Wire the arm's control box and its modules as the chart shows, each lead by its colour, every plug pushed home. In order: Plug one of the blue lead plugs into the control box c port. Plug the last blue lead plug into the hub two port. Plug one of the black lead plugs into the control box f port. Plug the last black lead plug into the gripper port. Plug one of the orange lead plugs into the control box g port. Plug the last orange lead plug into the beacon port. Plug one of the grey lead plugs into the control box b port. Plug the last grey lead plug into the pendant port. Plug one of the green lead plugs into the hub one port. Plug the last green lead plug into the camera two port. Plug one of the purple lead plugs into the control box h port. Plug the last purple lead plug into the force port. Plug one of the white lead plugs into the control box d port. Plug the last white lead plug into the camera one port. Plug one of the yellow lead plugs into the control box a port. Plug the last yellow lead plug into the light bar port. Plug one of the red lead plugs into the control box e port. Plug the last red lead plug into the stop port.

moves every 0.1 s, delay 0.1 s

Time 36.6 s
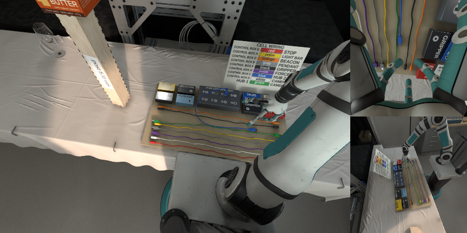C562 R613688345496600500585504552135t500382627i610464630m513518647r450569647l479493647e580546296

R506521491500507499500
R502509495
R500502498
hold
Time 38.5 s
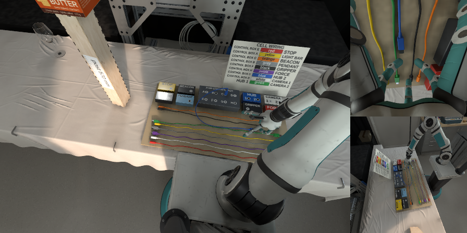C562 R617708342501599514586492551135t500382627i610464630m513518647r450569647l479493647e588553300

R499505498499500499500
R499501497497500499500
R498500494495500498500
R498501492492500497500
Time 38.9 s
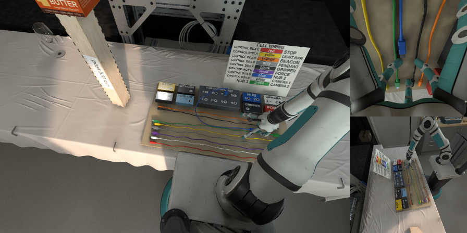C562 R617711341502599513586492551135t500382627i610464630m513518647r450569647l479493647e590556302

R498501492491500497500
R500501493492500497500
R493500495495500498500l499500500
R480499498
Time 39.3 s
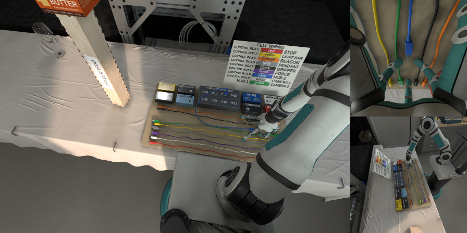C563 R617712338506600502585494552135t500382627i610464630m513518647r450569647l479493647e588556304

R477499501
R485499502
R493499502
R496499501
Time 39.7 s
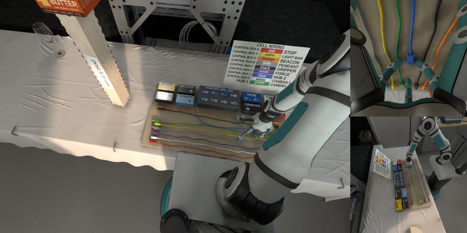C563 R610712338507600500585494552135t500382627i610464630m513518647r450569647l479493647e584555306

R497499501
R498500500
hold
hold
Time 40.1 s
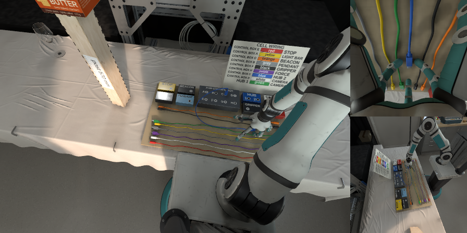C563 R608712339507600500585494552135t500382627i610464630m513518647r450569647l479493647e583555307

hold
Rm496494500r506492502l506502500
Rm492490494r507491502l512504495
Rm492489493r506491502l513504493
Rm494492494r505493501l513504492
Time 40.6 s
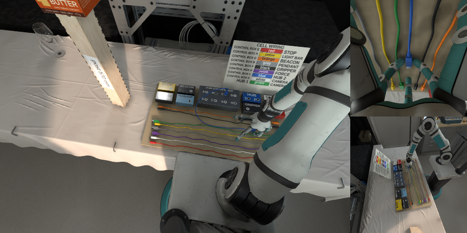C563 R608712339507600500585494552123t500382627i610464630m508511644r455562648l486495645e583555307

Rr504494500l512505492
Rl512506492
Rm494495496r503496499
Rm493494495r503496499l509506493
